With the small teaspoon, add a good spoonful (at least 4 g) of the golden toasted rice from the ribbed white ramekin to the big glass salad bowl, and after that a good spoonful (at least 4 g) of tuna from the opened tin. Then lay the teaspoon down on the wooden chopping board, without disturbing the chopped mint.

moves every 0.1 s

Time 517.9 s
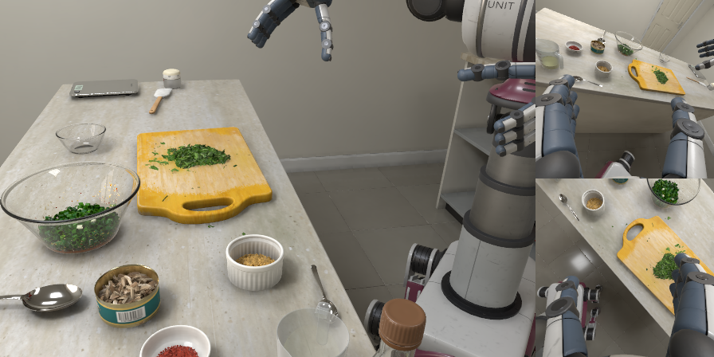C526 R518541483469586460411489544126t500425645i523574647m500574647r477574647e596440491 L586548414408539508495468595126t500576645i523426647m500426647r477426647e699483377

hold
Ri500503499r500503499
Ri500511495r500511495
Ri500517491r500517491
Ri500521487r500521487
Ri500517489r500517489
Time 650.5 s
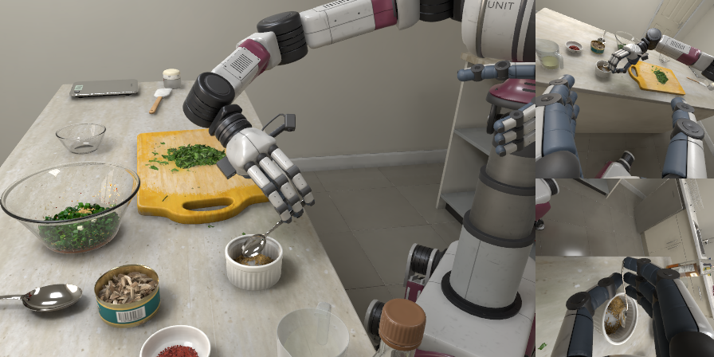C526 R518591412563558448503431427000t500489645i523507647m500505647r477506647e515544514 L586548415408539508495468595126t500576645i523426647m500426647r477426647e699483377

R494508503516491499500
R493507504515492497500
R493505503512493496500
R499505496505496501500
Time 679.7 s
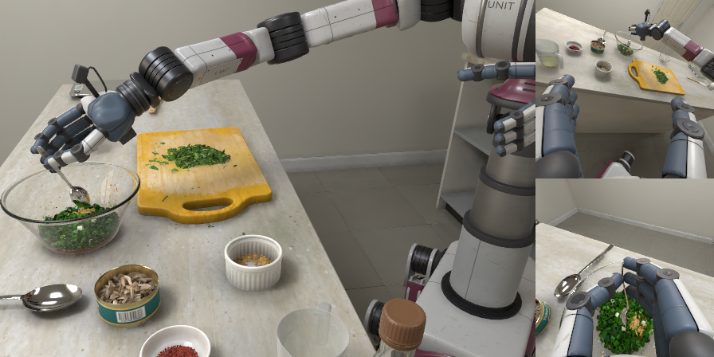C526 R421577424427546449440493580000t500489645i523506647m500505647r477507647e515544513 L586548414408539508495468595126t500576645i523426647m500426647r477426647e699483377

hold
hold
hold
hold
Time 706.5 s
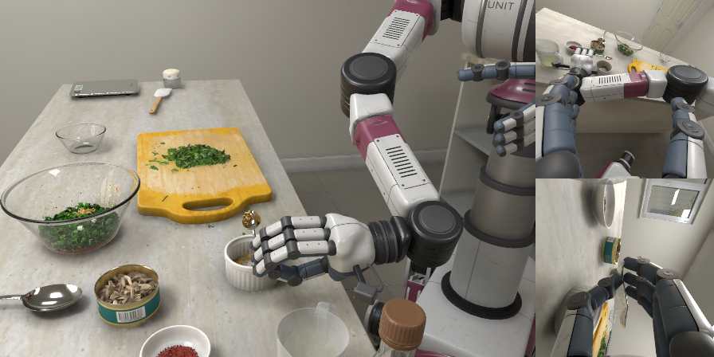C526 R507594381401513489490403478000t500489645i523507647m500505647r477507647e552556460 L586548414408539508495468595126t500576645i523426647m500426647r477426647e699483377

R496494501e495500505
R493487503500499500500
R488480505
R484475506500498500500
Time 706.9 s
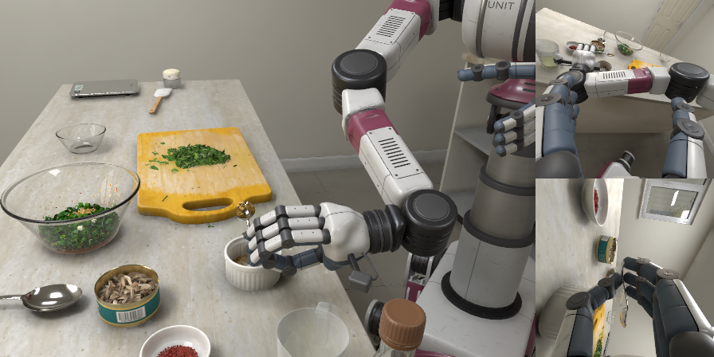C526 R504589382402513488490403477000t500489645i523507647m500505647r477507647e548554462 L586548414408539508495468595126t500576645i523426647m500426647r477426647e699483377

R479475507500498500500
R475477509500498501500
R471481510500497501500
R468486512500497500500
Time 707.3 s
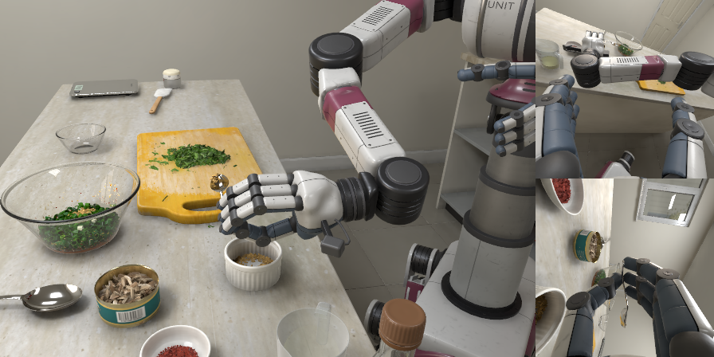C526 R494580385402512484492403477000t500489645i523507647m500505647r477507647e537548469 L586548414408539508495468595126t500576645i523426647m500426647r477426647e699483377

R465492513500497500500e479494523
R463497514500496500500e481497523
R461500514500496500500e483496523
R461499514499496500500e484495522
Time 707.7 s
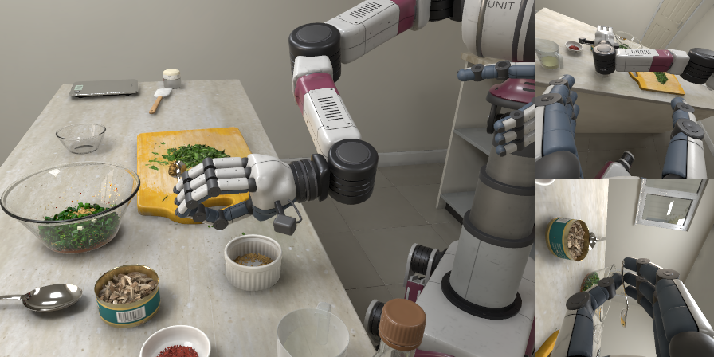C526 R478577391403512480492403477000t500489645i523507647m500505647r477507647e529545478 L586548415408539508495468595126t500576645i523426647m500426647r477426647e699483377

R462500514499496500500e485495521
R462501514500496500500e487496520
R461501514500496500500e489496519
R461500515500496500500e490496517
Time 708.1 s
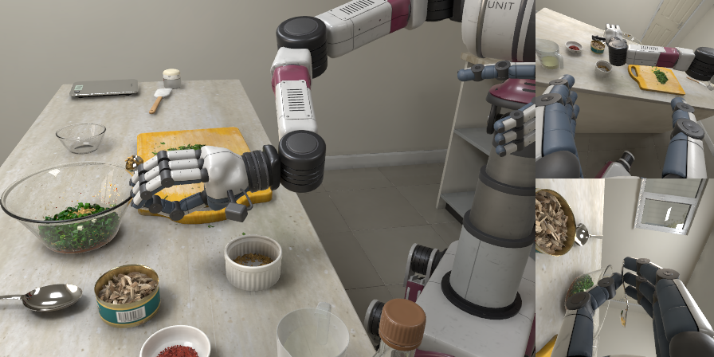C526 R464578396404512475494403477000t500489645i523507647m500505647r477507647e523543486 L586548414408539508495468595126t500576645i523426647m500426647r477426647e699483377

R462500515500496500500e491496516
R462500514499496499500e492497513
R463500514496497498500e494498512
R466500514493498496500e495498511
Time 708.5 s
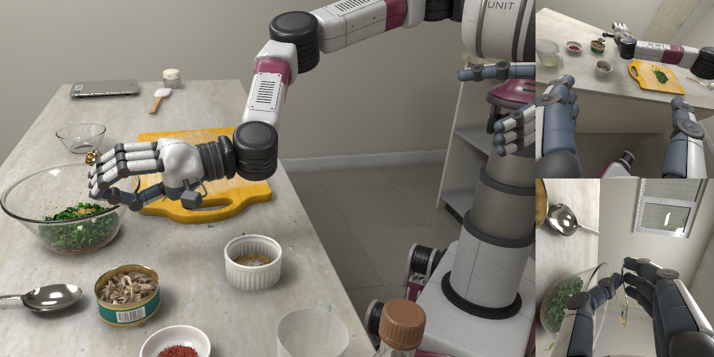C526 R446578402406513469494402479000t500489645i523507647m500505647r477507647e520542492 L586548414408539508495468595126t500576645i523426647m500426647r477426647e699483377

R475500512489500492500e496499510
R484499509486501490500
R490498507484502490500
R492499507484503490500
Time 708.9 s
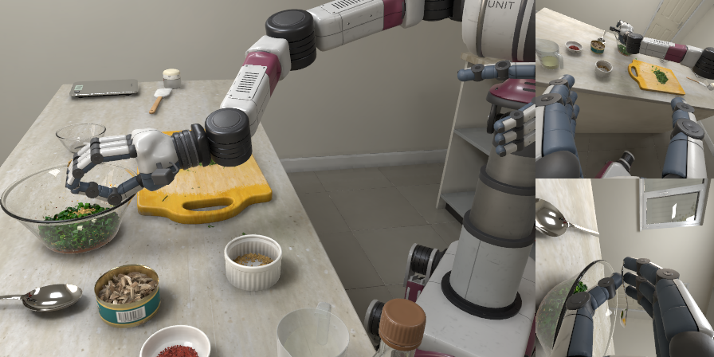C526 R437577407407518467481402498000t500489645i523507647m500505647r477507647e519542496 L586548414408539508495468595126t500576645i523426647m500426647r477426647e699483377

R494499506484503489500
R494499506485503489500
R494499506485504490500
R494499506484504490500
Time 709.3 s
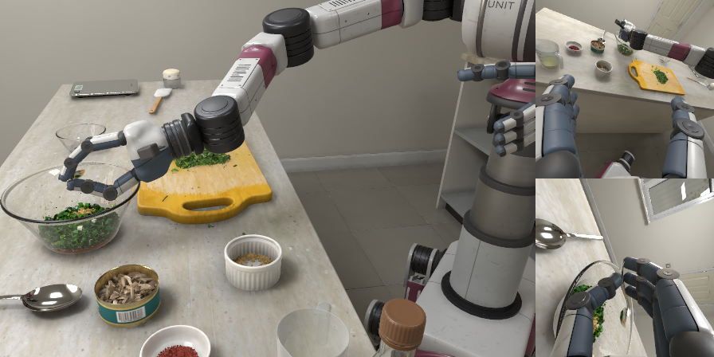C526 R435577409409525467468407518000t500489645i523507647m500505647r477507647e518541499 L586548415408539508495468595126t500576645i523426647m500426647r477426647e699483377

R493499507484504490500
R492499508485505490500
R493499508485505490500e498503505
R493499508485506490500e499504506
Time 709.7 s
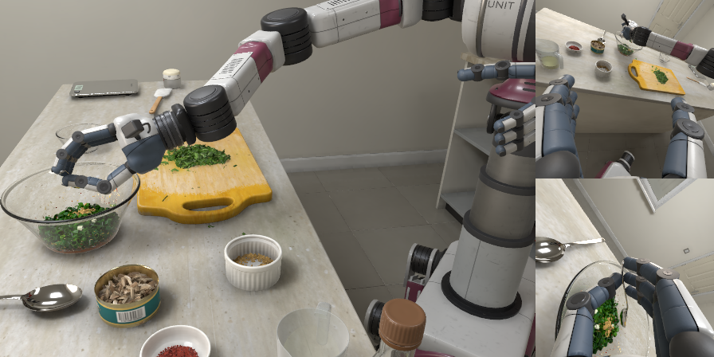C526 R432577412411531466456422544000t500489645i523507647m500505647r477507647e517541502 L586548414408539508495468595126t500576645i523426647m500426647r477426647e699483377

R492500509485506490500
R491499510485506490500
R491499510484506491500
R491500509485507491500
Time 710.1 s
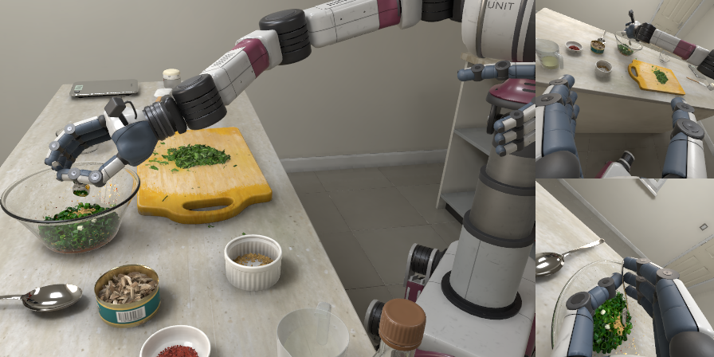C526 R429577416413536467451438561000t500489645i523507647m500505647r477507647e516542505 L586548414408539508495468595126t500576645i523426647m500426647r477426647e699483377

R491500509485507490500
R492499509485506490500
R491499511485506491500
R491500511485507491500
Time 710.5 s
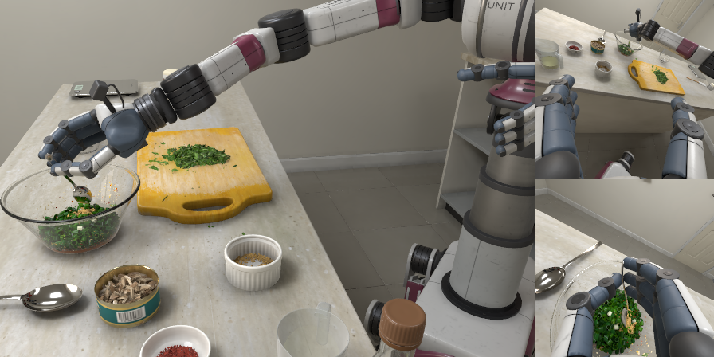C526 R425577420415541466451464579000t500489645i523507647m500505647r477507647e516541507 L586548415408539508495468595126t500576645i523426647m500426647r477426647e699483377

R492500509485507490500
R492500509485506490500
R493499508487505492500e500503504
R494499507491504494500
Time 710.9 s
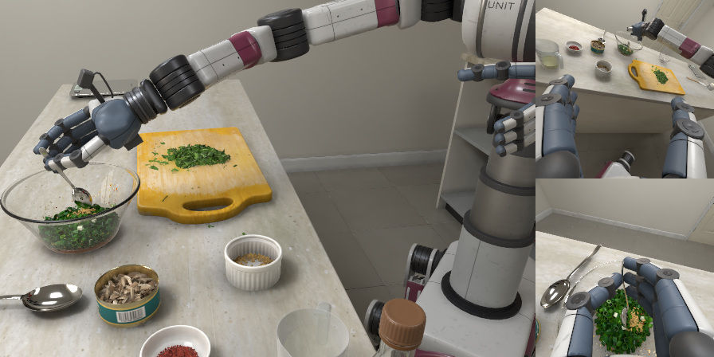C526 R422577424418545465455486588000t500489645i523507647m500505647r477507647e515542509 L586548414408539508495468595126t500576645i523426647m500426647r477426647e699483377

R497500503495502497500
hold
hold
hold
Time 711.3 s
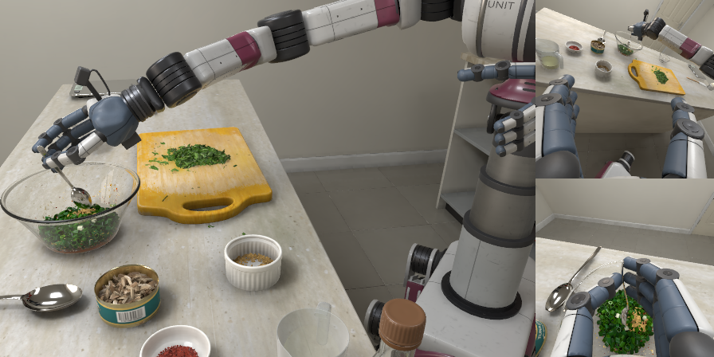C526 R421577425419546464457494590000t500489645i523506647m500505647r477507647e515542509 L586548414408539508495468595126t500576645i523426647m500426647r477426647e699483377

hold
hold
hold
hold
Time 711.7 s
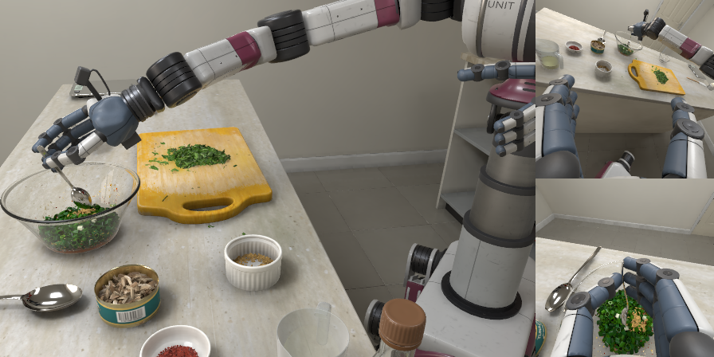C526 R421577425419546464457493590000t500489645i523506647m500505647r477507647e515542509 L586548414408539508495468595126t500576645i523426647m500426647r477426647e699483377

hold
hold
hold
hold
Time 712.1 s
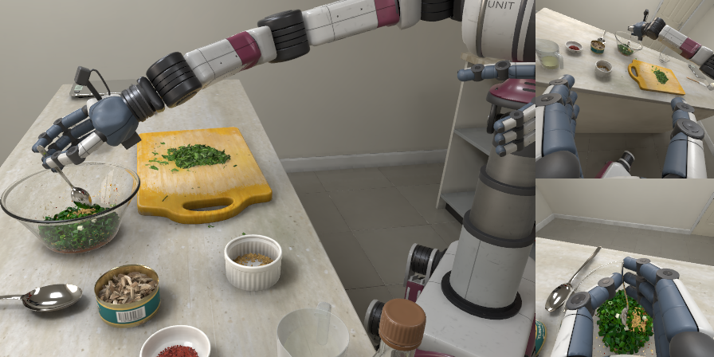C526 R421577425419546464457493590000t500489645i523506647m500505647r477507647e515542509 L586548414408539508495468595126t500576645i523426647m500426647r477426647e699483377

hold
hold
hold
hold
